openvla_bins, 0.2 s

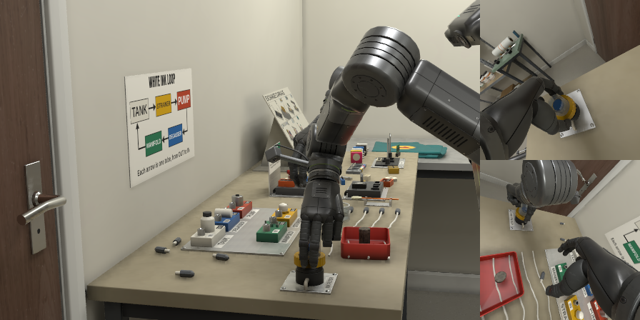R 168 38 1475, 2 99 17, -83 11 -55, 80, tips 15 -1 125, 24 94 125, 6 94 126, -10 40 66, -22 39 60. L 130 175 1258, -4 98 17, 15 -16 97, 52, tips 15 -13 124, 24 -80 125, 6 -80 125, -10 -40 65, -22 -39 59. Base. Camera 445, -2 -99 -17

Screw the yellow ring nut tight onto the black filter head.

128 128 128 128 128 128 212 128 128 128 128 128 128 128 128 128 128 128 128 128 128 128 128 128 128 129 190 138 94 130 114 123 127 136 126 127 135 126 128 128 127 128 128 127 128 128 128
